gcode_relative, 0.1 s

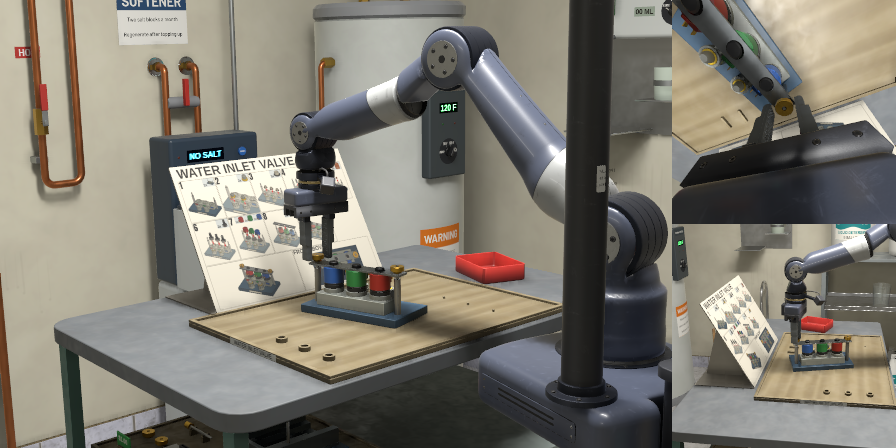R 591 238 116, 0 0 -100, -14 99 0, 32. Base. Camera -988 910 501, 90 -40 -19, -41 -91 -2

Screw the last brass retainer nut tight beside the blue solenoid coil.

G91 G1 X0.0 Y0.0 Z0.0 A0.0 B0.0 C0.0 S18.1
